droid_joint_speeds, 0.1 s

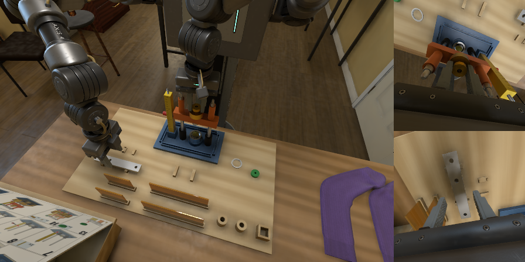R joints 105 18 -127 87 -58 16 68, 581 -205 873, 0 0 -100, -100 0 0, 53. L joints 129 0 -121 116 -45 23 -148, 416 24 1003, 0 -2 -100, 13 -99 1, 27. Torso joints 704. Base. Camera 829 128 1442, -59 -14 -80, -26 96 2

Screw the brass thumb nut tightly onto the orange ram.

[0.00, 0.00, 0.00, 0.00, 0.00, 0.00, 0.00, 0.51, 0.01, 0.00, 0.01, -0.03, -0.02, 0.07, -0.04, 0.67, 0.001, 0.000, 0.000, 0.00]
